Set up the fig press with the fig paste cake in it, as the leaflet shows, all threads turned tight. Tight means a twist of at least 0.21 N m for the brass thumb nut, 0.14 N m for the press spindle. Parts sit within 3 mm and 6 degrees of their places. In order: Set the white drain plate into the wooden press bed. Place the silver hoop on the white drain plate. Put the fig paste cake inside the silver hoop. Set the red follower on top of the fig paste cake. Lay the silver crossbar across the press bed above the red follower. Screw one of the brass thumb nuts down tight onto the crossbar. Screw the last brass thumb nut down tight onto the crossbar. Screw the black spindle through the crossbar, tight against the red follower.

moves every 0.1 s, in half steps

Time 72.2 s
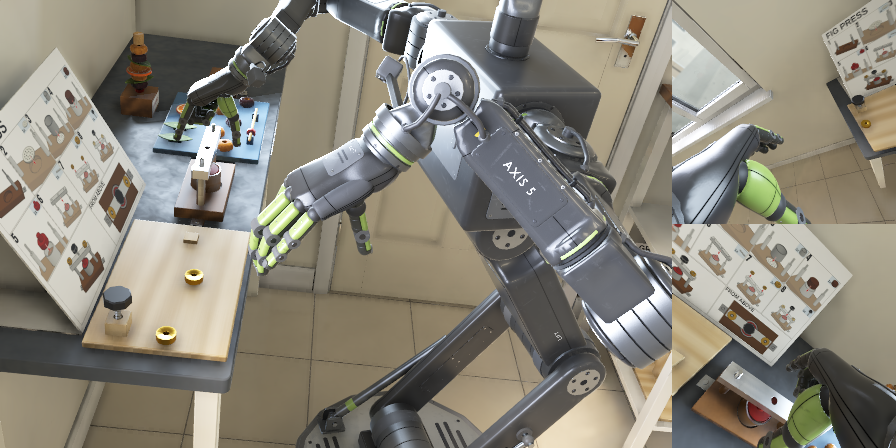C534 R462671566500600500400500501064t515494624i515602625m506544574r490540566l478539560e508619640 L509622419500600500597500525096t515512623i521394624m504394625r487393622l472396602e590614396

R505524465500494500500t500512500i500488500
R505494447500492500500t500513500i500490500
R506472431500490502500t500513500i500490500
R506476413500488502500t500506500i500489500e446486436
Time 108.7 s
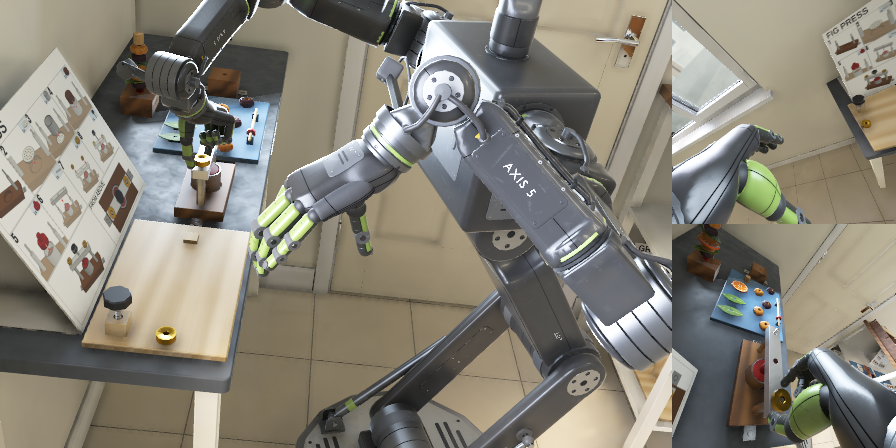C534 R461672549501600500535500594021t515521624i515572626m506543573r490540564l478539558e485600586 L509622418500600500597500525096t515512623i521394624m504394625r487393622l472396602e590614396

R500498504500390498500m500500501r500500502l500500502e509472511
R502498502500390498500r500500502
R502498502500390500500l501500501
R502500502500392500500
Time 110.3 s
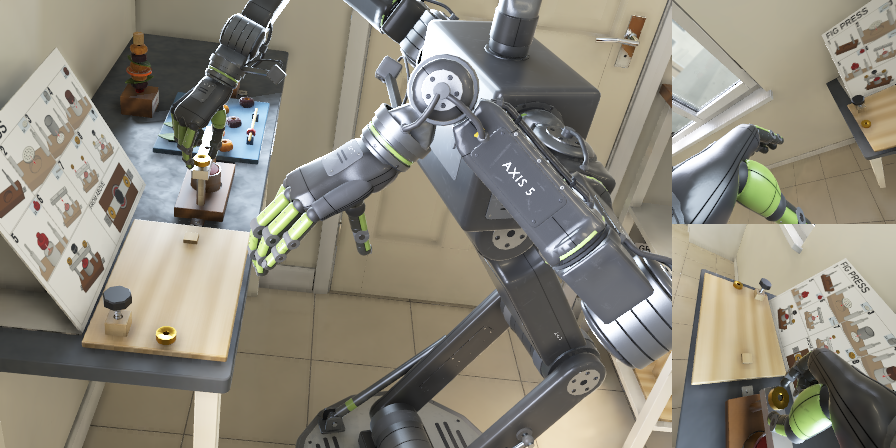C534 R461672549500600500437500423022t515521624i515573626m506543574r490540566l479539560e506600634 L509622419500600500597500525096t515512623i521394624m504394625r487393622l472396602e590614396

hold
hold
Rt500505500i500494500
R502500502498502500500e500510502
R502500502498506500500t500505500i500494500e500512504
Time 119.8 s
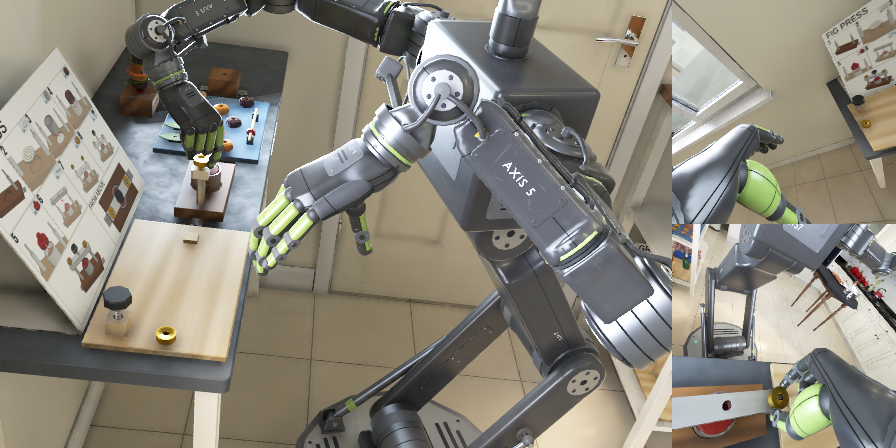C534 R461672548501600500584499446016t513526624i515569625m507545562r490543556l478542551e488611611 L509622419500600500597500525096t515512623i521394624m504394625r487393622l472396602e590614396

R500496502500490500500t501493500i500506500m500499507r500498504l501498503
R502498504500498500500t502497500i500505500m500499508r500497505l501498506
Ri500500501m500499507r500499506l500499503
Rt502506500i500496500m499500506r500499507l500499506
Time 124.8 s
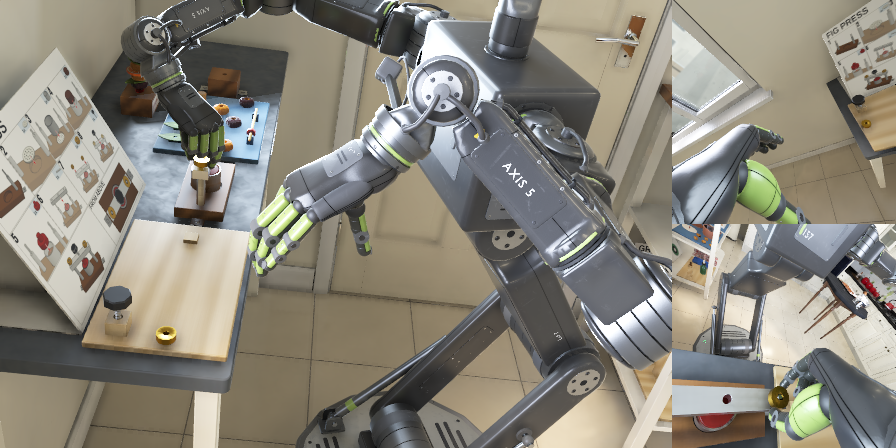C534 R462673548501600500587499450015t515526624i515569626m506543574r490540566l479539560e488611610 L509622418500600500597500525096t515512623i521394624m504394625r487393622l472396602e590614396

Rt500505499i501492498
Rt502520494i504477493m500500497r500500497l500501498
Rt504532487i506465486l501500497
Rt504536484i506463483m500500497r500500497l501500497
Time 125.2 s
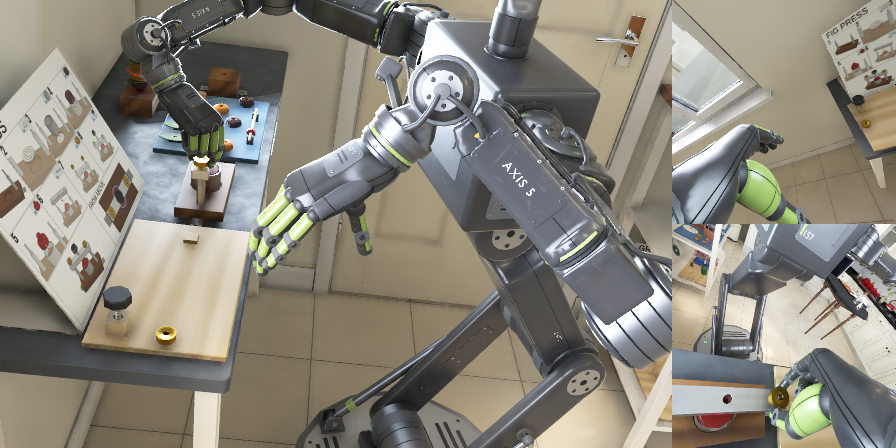C534 R462673548501600501587499451012t516528624i516566625m506543572r490540564l479539558e487611609 L509622419500600500597500525096t515512623i521394624m504394625r487393622l472396602e590614396

Rm500500497r500500497l501501497
R500498502500502500500t504536484m500500497r500500497l501501497
R500498502500510500500m500500497r500500497
R502498502500518502500m500500497r500500497l500500498
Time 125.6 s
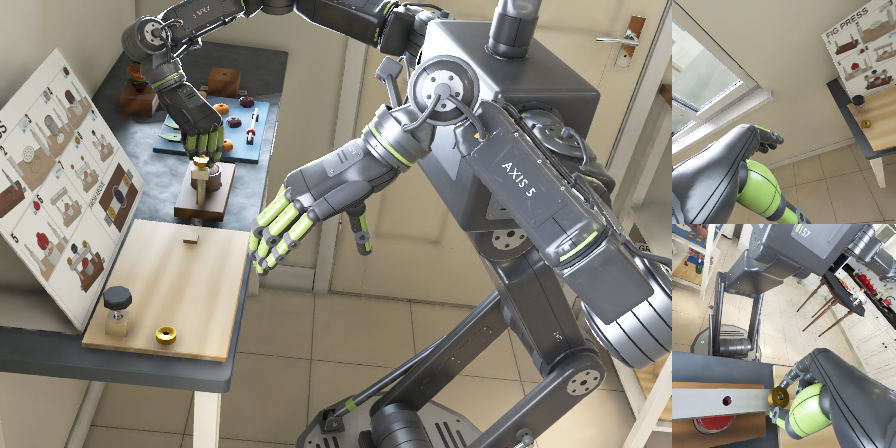C534 R462673548501600501584499446011t515529624i516566625m507543568r490540560l479540555e488611610 L509622419500600500597500525096t515512623i521394624m504394625r487393622l472396602e590614396

R502498504500522502500
R502500502498522500500m500500497r500501497l500500498
R502500502498522500500
R502498502500522500500m500500497l500501498
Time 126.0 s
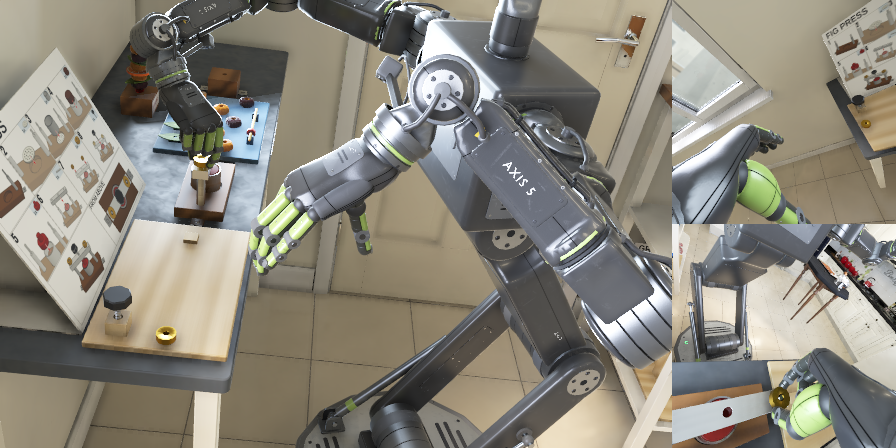C534 R462673549501600500574499433011t512529624i516566625m507543565r490541557l479540552e490611615 L509622419500600500597500525096t515512623i521394624m504394625r487393622l472396602e590614396

R500500500500522500500
R500500500500522502500t510536484m500501498r499501499
R500498500500524502500
R500500500500524500500
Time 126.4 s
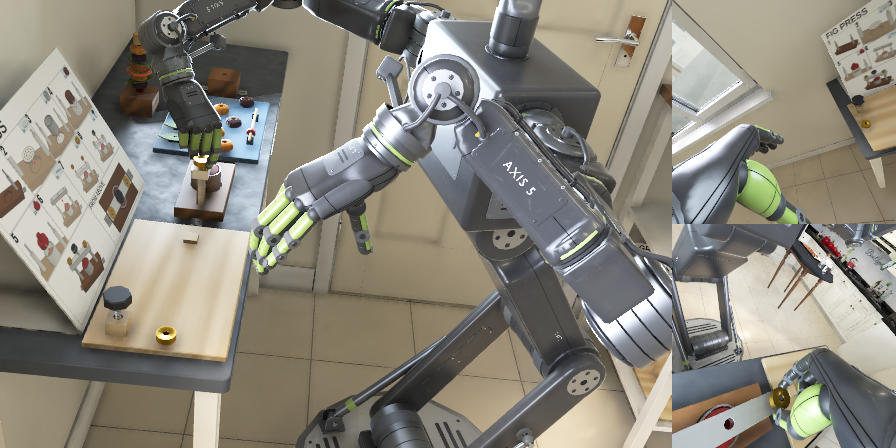C534 R462672549501600500562499421011t510529624i517565625m507544563r490542556l478541551e492610618 L509622419500600500597500525096t515512623i521394624m504394625r487393622l472396602e590614396

R500500500500522500500t512536483m500501500r500502499l500501499
R500500500500522502500
R500500500498518502500
R500500500498512500500t514536483
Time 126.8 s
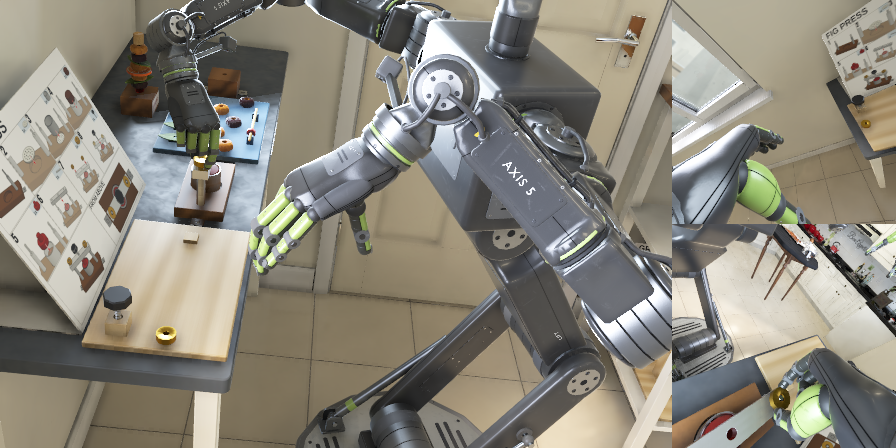C534 R462672549501600500551499414011t509529623i517565625m507545563r490543556l478542550e494610622 L509622419500600500597500525096t515512623i521394624m504394625r487393622l472396602e590614396

R500500500500508500500
R500500500500508500500
R500500500500508502500t516536483
R500500500500510502500
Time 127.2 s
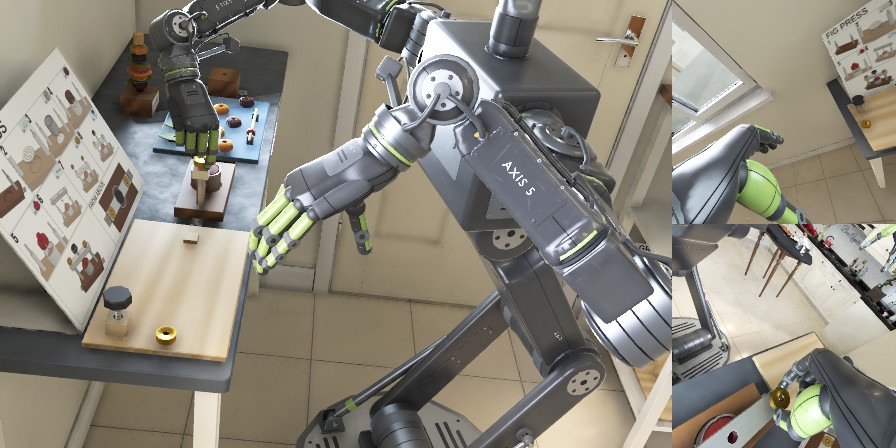C534 R462672549501600500546499411011t510529623i517565625m507545563r490543556l478542550e495610623 L509622419500600500597500525096t515512623i521394624m504394625r487393622l472396602e590614396

R500500500500510500500
R500500500500508500500
R502500502500508500500
R502500502500508502500t516537483i505466484
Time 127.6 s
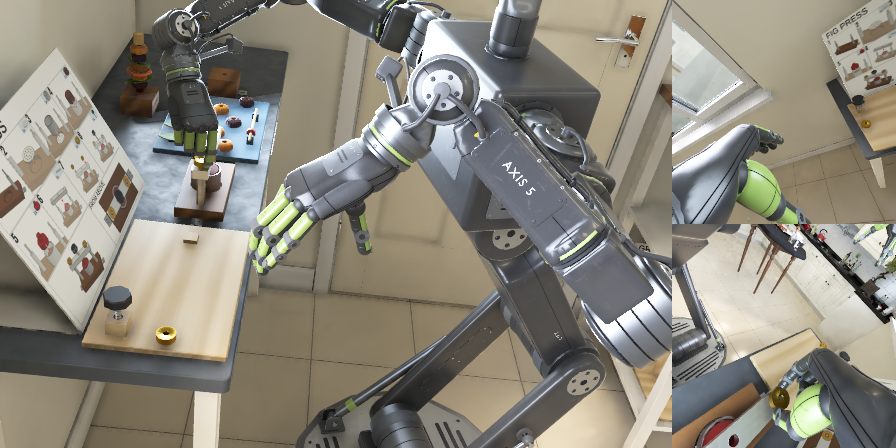C534 R462672549501600500541499409012t511529623i517565625m507545563r490543556l478542550e495610624 L509622419500600500597500525096t515512623i521394624m504394625r487393622l472396602e590614396

R502500502500510500500
R502500502500510500500e504490504
R502500502500510500500e502492502
R500500500500510500500t516537482i506467485
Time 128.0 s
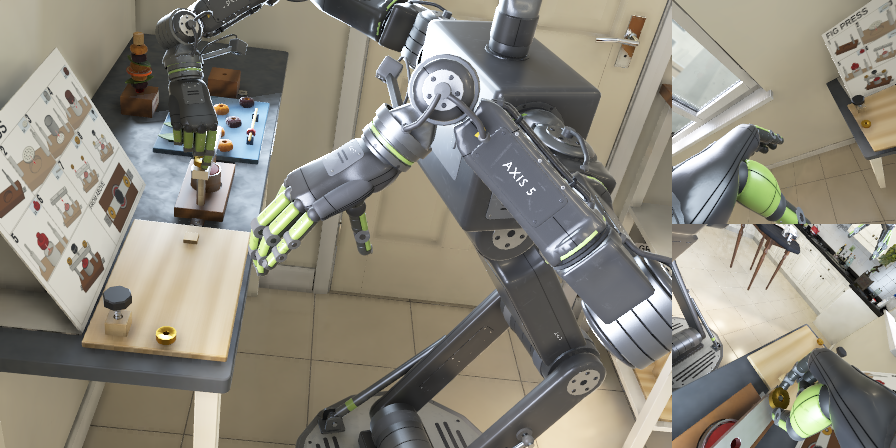C534 R462672548501600500536499407012t512528624i515565625m507545563r490543556l478542550e496609625 L509622419500600500597500525096t515512623i521394624m504394625r487393622l472396602e590614396

R500500502500510500500
R502498502500500500500
hold
Rt517537482
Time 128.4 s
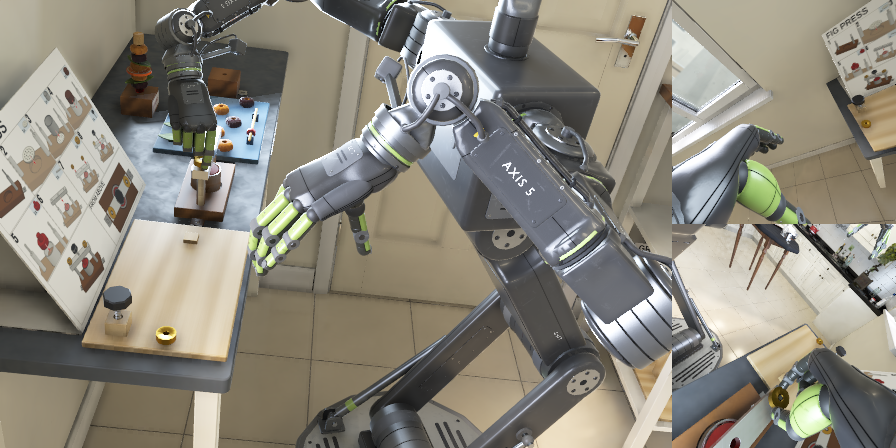C534 R461672548502600500536499407012t513528624i516565625m507545563r490543556l478542550e496609625 L509622419500600500597500525096t515512623i521394624m504394625r487393622l472396602e590614396

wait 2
Rt513533486i504470487
Rt506514496i501487496
Rt500499500i500501500
R502498502500500500500t499497500i499503500
R502498502500494500500t501496500i500505500
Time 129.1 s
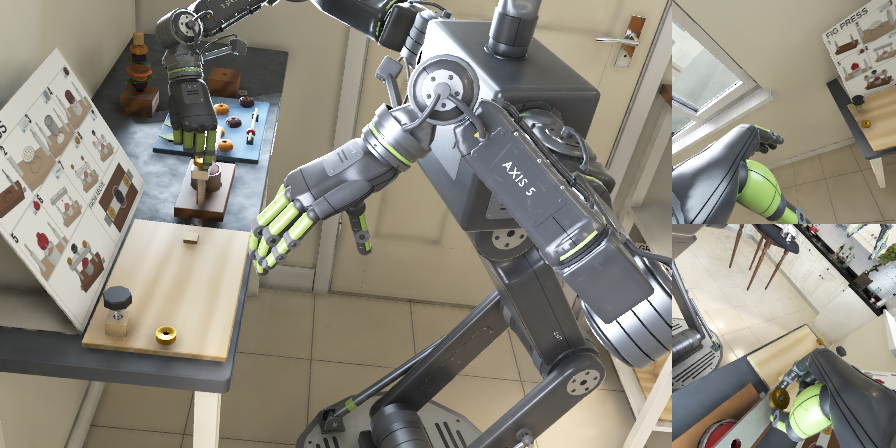C534 R462672549502600500536499407015t513526624i517567625m507545563r490543556l478542550e496609625 L509622419500600500597500525096t515512623i521394624m504394625r487393622l472396602e590614396

R502498500500484500500t501491500i499509500m500499504r500498504l500499503
R500496500500460500500t501492500i499508500m500499506
R500494500500436500500t501496500i499504500m500500506r500498507l501498506
R500494500500412500500i499500500m500500506r500500504l501499503
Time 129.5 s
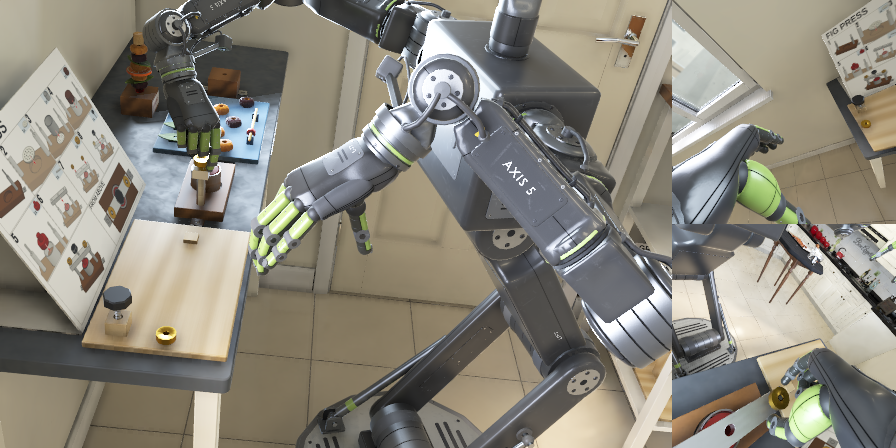C534 R462672549501600500562499421027t514518624i515576625m507544568r490541560l478540554e492610619 L509622419500600500597500525096t515512623i521394624m504394625r487393622l472396602e590614396

R502492500500396500500m500499505r500500504l501498503
R502492502500388498500m500499504r500500502l501499503
R502490502502386498500r500500502e472494408
R504490502502386500500r500500502l500500502e479486416
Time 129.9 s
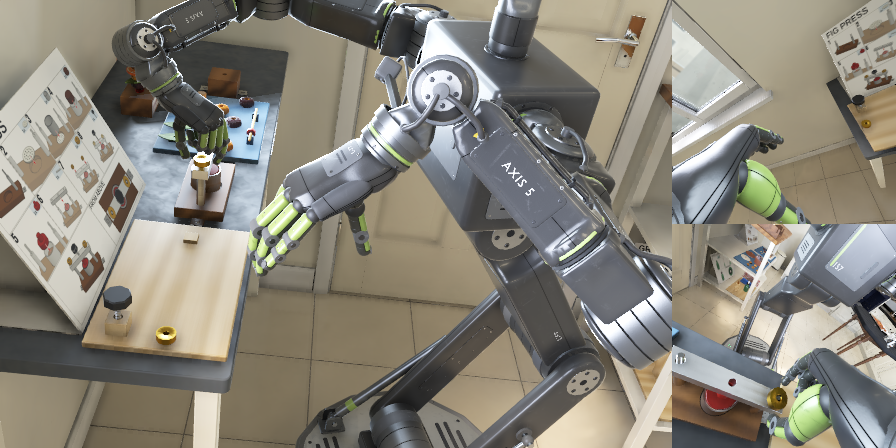C534 R462671548501600500600499492026t515518624i515575625m507543573r490541564l479539558e485610600 L509622419500600500597500525096t515512623i521394624m504394625r487393622l472396602e590614396

R502490504502388500500m500500501e492460426
R503492506502388500500r500499501e498448436
R501490506502388500500e506446451
R503492506502386498500e509450469
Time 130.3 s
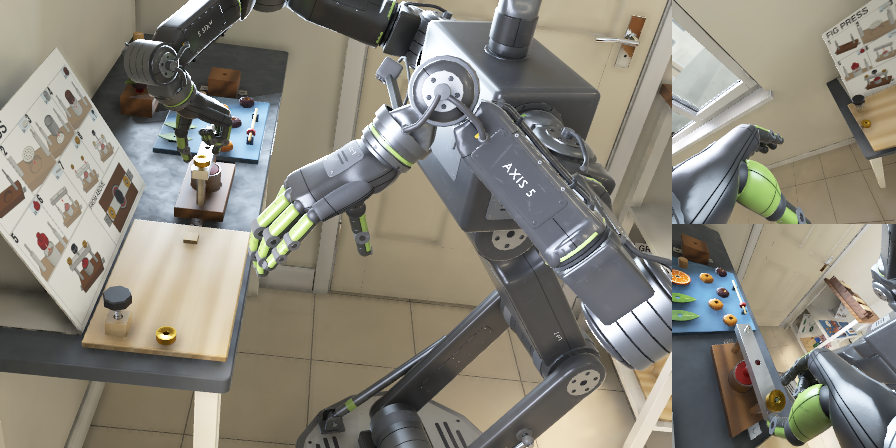C534 R462670548499600501571499570026t515518624i515575625m507543574r490540566l479539559e484601587 L509622418500600500597500525096t515512623i521394624m504394625r487393622l472396602e590614396

R503492506500386498500e511456491
R500494504500388498500
R500494504500388498500
R500494504500388498500
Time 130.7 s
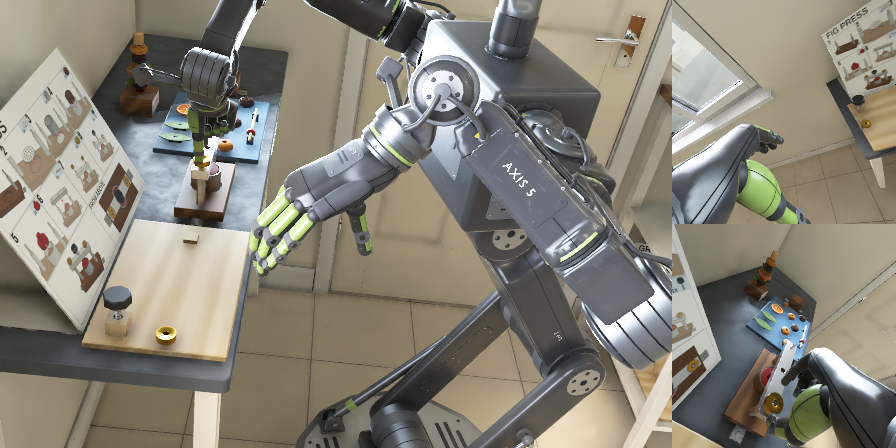C534 R462669549499600500492499600026t515518624i515575625m507543574r490540566l479539559e487593589 L509622419500600500597500525096t515512623i521394624m504394625r487393622l472396602e590614396

R500494504500388498500
R502494504502388498500
R502494502500388498500
R500494502500388498500
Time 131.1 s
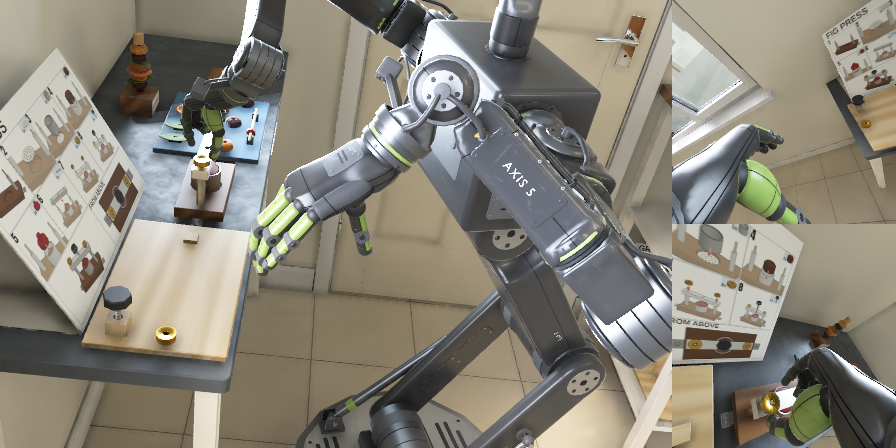C534 R462667549499600500419500559026t515518624i515575625m507543574r490540566l479539559e492589605 L509622419500600500597500525096t515512623i521394624m504394625r487393622l472396602e590614396

R500494502500396500500
R502496502500436500500
R502498502500478500500
hold
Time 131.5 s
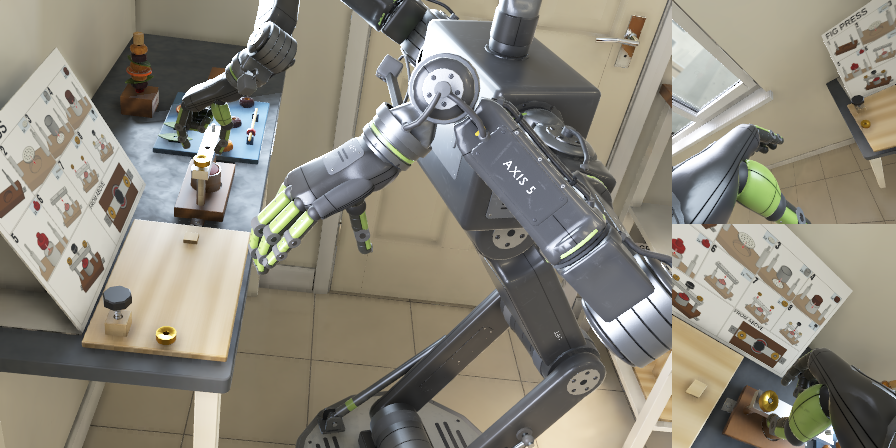C534 R462667549499600500401499512026t515518624i515575625m507543574r490540566l479539559e497591618 L509622419500600500597500525096t515512623i521394624m504394625r487393622l472396602e590614396

hold
hold
hold
R503498506
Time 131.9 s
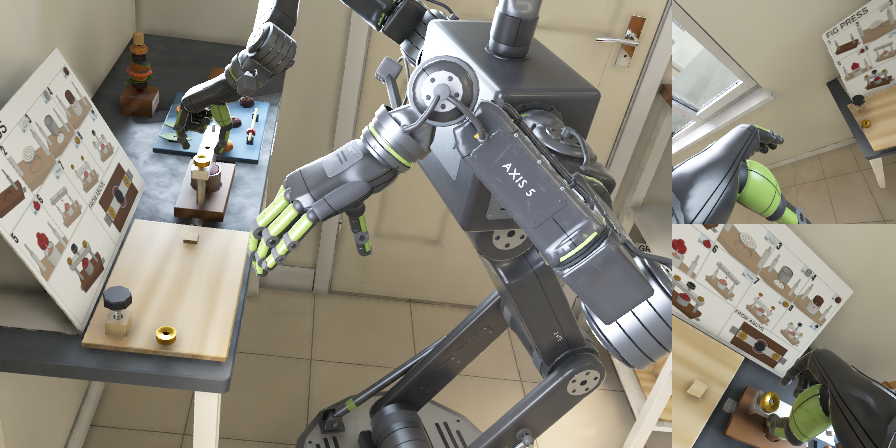C534 R462667549499600500401499512026t515518624i515575625m507543574r490540566l479539559e497592618 L509622419500600500597500525096t515512623i521394624m504394625r487393622l472396602e590614396

hold
hold
hold
R501494484500498500500
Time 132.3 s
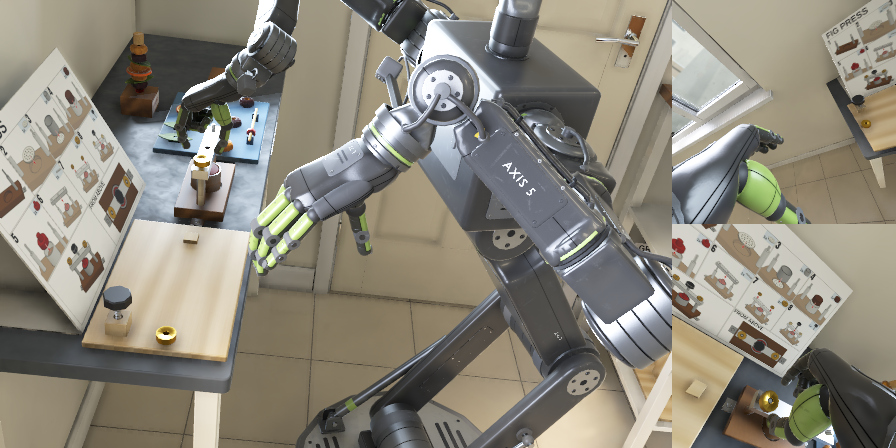C534 R462667549499600499401499512026t515518624i515575625m507543574r490540566l479539559e497592618 L509622419500600500597500525096t515512623i521394624m504394625r487393622l472396602e590614396

R501490462500494500500
R500498436500490500500
R499510416500486500500e467494423
R500520406500484500500e466500411
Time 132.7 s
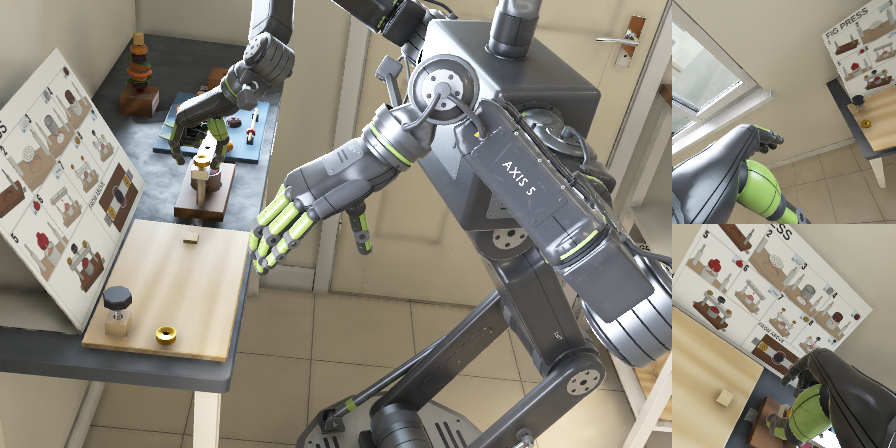C534 R462668533499600500400499504026t515518624i515575625m507543574r490540566l479539559e492590606 L509622419500600500597500525096t515512623i521394624m504394625r487393622l472396602e590614396

R499520402500484500500e470508408
R501520402500484500500e474516410
R501520402498484500500e480518411
R499520402498484500500
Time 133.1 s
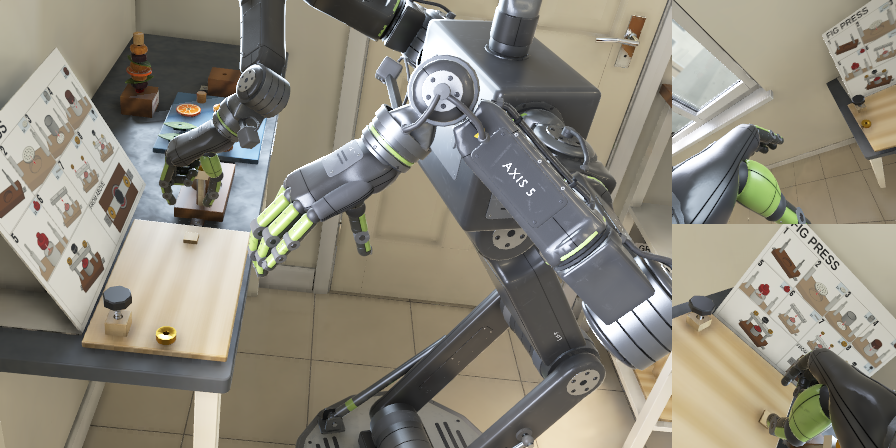C534 R462673510500600500400500491026t515518624i515575625m507543574r490540566l479539559e487593586 L509622418500600500597500525096t515512623i521394624m504394625r487393622l472396602e590614396

R500520404500484502500
R499522402500484502500
R499520402498484500500
R501520402498484500500
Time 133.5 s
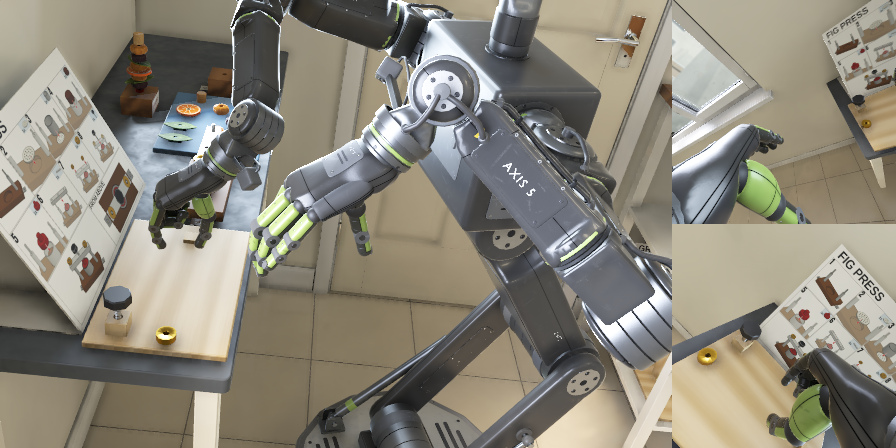C534 R462678488500600500402500479026t515518624i515575625m507543574r490540566l479539559e486599567 L509622418500600500597500525096t515512623i521394624m504394625r487393622l472396602e590614396

R501520402500484500500
R501520402500484502500e511558423
R500520406498486502500e510580435
R499526424498488500500e511584447
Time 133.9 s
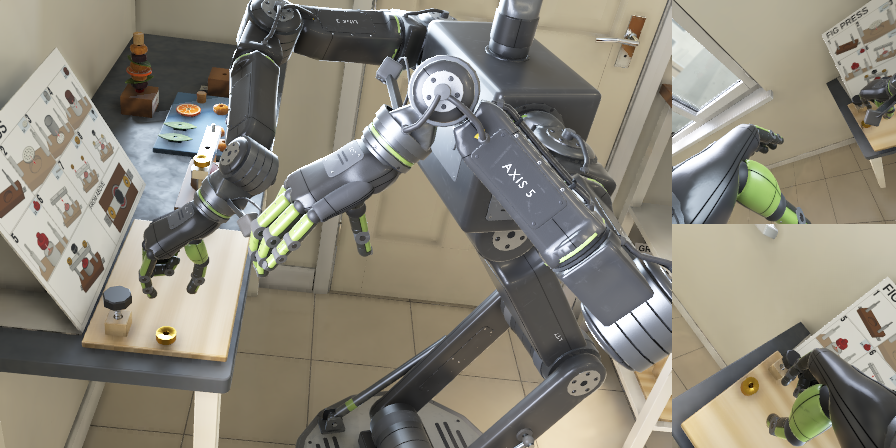C534 R463683466500600501405501468026t515518624i515575625m507543574r490540566l479539559e488611550 L509622418500600500597500525096t515512623i521394624m504394625r487393622l472396602e590614396

R499530444498490500500e512574457
R499534468498494502500e512564477
R501534488e509554485
R500520498e505532493
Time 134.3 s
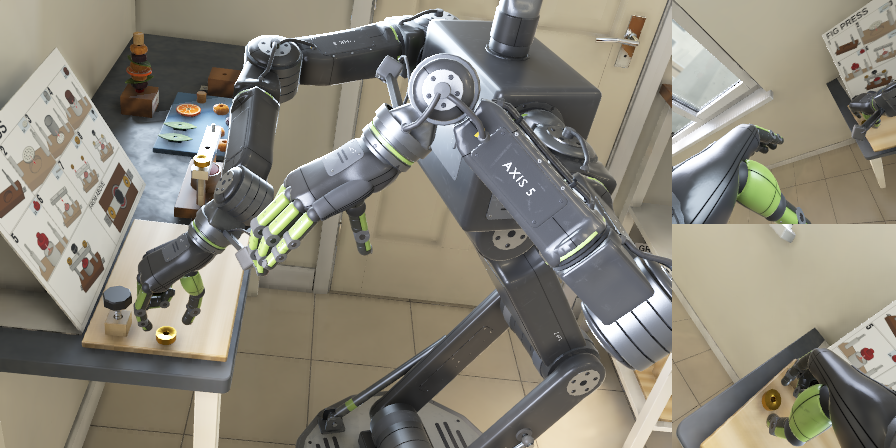C534 R462691460500600501406500465026t515518624i515575625m507543574r490540566l479539559e491625544 L509622419500600500597500525096t515512623i521394624m504394625r487393622l472396602e590614396

hold
hold
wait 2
R502498504
R502502504
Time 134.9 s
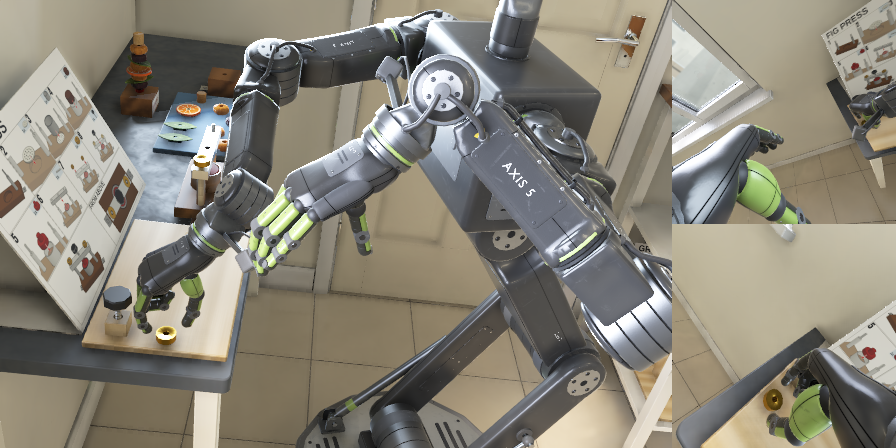C534 R462691460500600500406500465026t515518624i515575625m507543574r490540566l479539559e491626544 L509622419500600500597500525096t515512623i521394624m504394625r487393622l472396602e590614396

R500512502e504518498
R500520502e506528495
R500520502e506526497
R500512502e505520493
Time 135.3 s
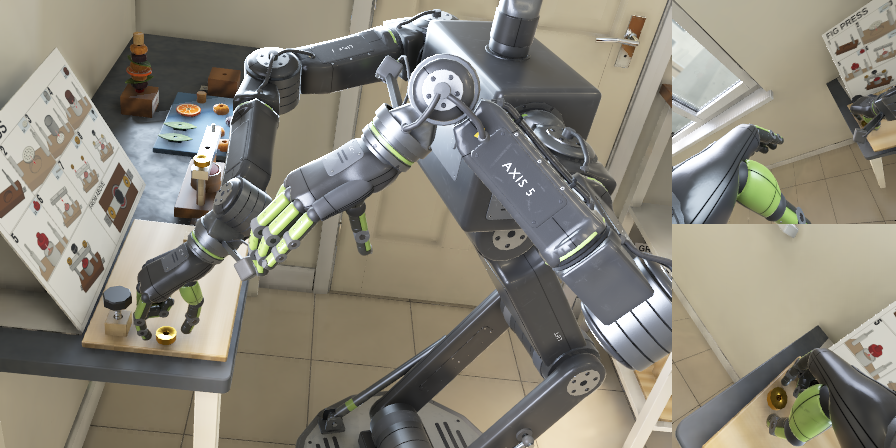C534 R462695460500600500406500465026t515518624i515575625m507543574r490540566l479539559e491631544 L509622419500600500597500525096t515512623i521394624m504394625r487393622l472396602e590614396

hold
hold
hold
hold
Rt500504500i500495500
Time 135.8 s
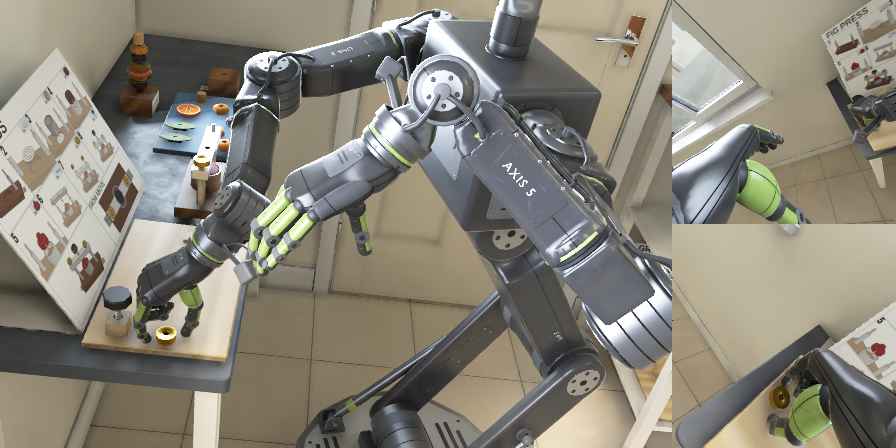C534 R462696460500600500406500465026t515518624i515575625m507543574r490540566l479539559e492632544 L509622419500600500597500525096t515512623i521394624m504394625r487393622l472396602e590614396

hold
Rt500504500i500495500
Rt500503500i500495500
Rt500503500i500495500
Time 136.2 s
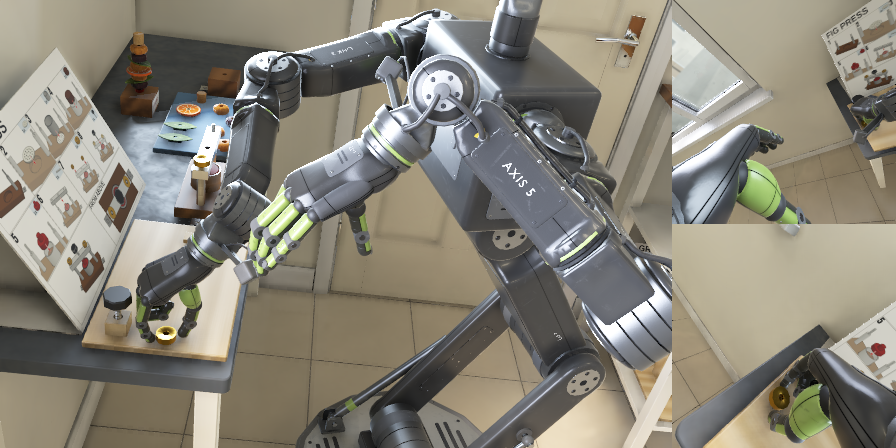C534 R462696460500600500406500465018t515523624i515569625m507543574r490540566l479539559e492632544 L509622419500600500597500525096t515512623i521394624m504394625r487393622l472396602e590614396

Rt500503500i500495500
Rt500503500i500495500
Rt500501500i500497499
Rt500505499i501494498m500500498r500500499l500501499
Rt501510498i502490497m500500497r500500497l501500497
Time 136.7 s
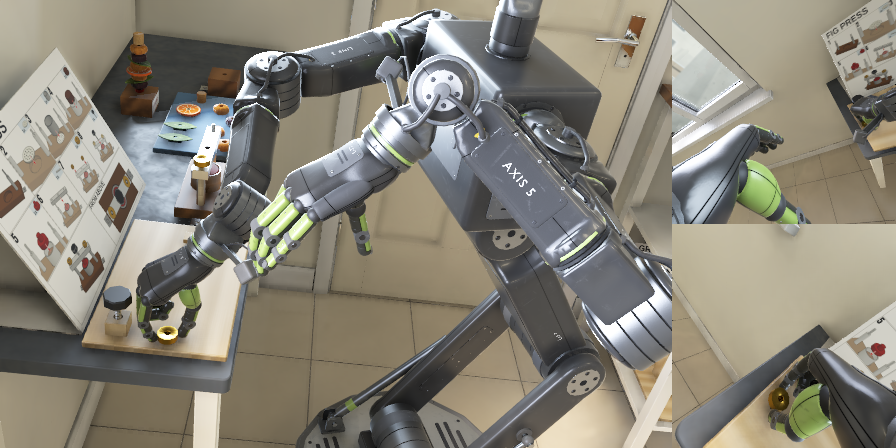C534 R462696460500600500406500465016t515524624i515565625m507543574r490540566l479539559e492632544 L509622419500600500597500525096t515512623i521394624m504394625r487393622l472396602e590614396

Rt501512497i502490497m500500497l501501497
Rt501512497i501489497m500500497r500500497
Rm500500497r500500497l501500498
Rm500500497l500500498
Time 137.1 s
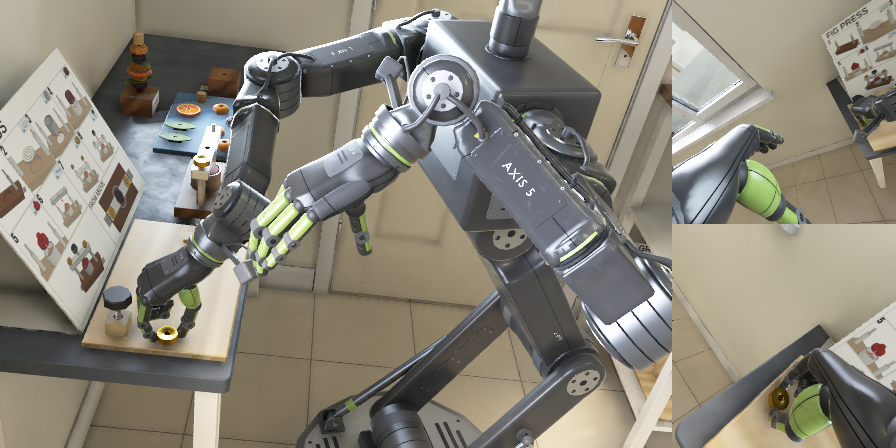C534 R462696460500600500406500465014t515525624i515565625m507544570r490540562l479540556e492632544 L509622419500600500597500525096t515512623i521394624m504394625r487393622l472396602e590614396

Rt501512498m500500497r500500497l500500498
Ri502488497m500500497l500500498
Rm500500497r500501497l500501498
R502496502t501512497m500500497l500501498
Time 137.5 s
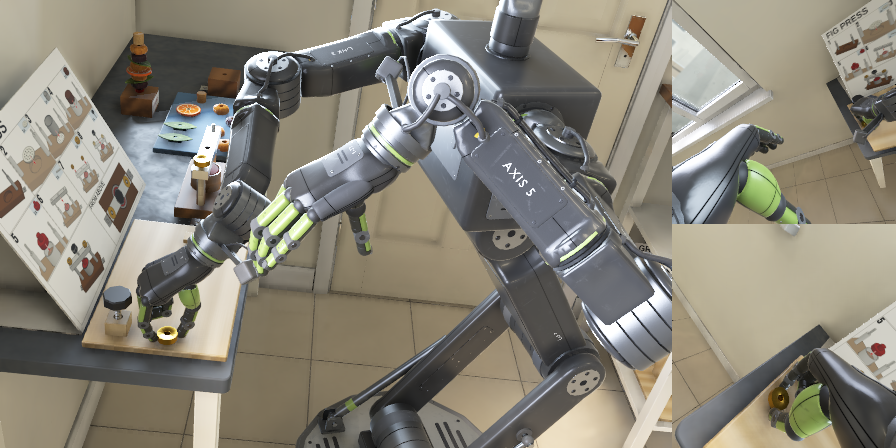C534 R462696460500600500406500465014t515525624i515565625m507544566r490540559l479540553e492632544 L509622419500600500597500525096t515512623i521394624m504394625r487393622l472396602e590614396

hold
R502496502m500501498r500501498l500501499
hold
hold
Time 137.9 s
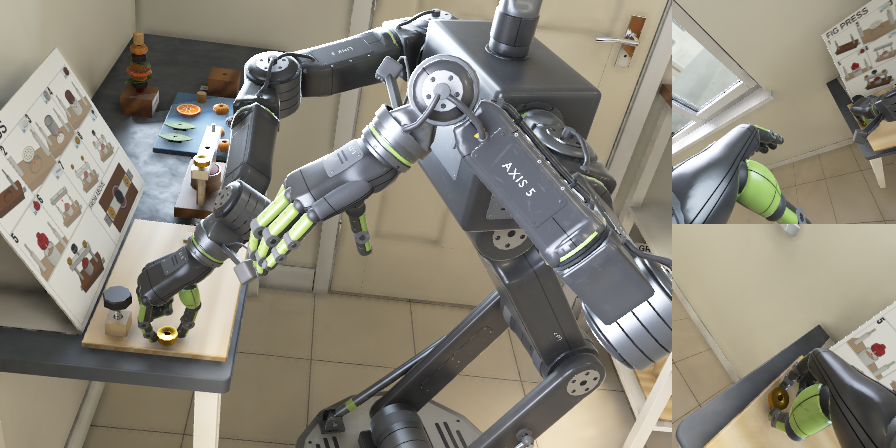C534 R462696460500600500406500465014t515526624i515565625m507545563r490542556l478541551e492632544 L509622419500600500597500525096t515512623i521394624m504394625r487393622l472396602e590614396

R503478510m500501499r499502499e496502504
R502462522e488500525
R502460548e478494546
R502462572
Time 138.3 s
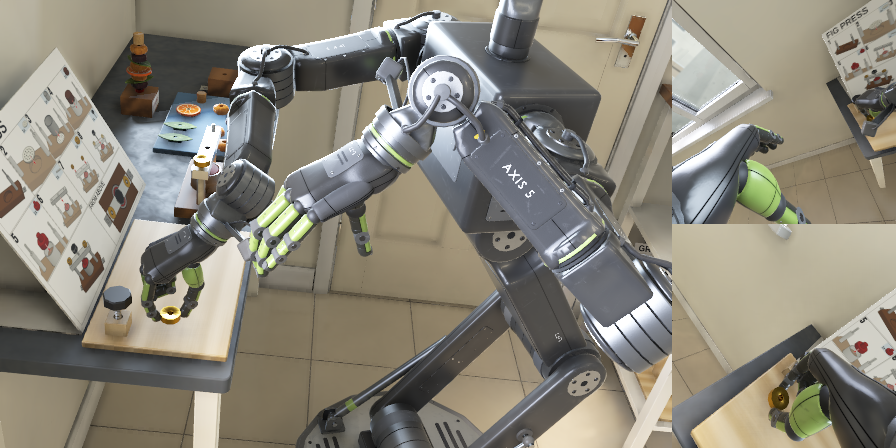C534 R462689467499600500406499465015t515526624i515565625m507545563r490543556l478541551e489631551 L509622418500600500597500525096t515512623i521394624m504394625r487393622l472396602e590614396

R502462590
R503464600
R505462602
R505462602
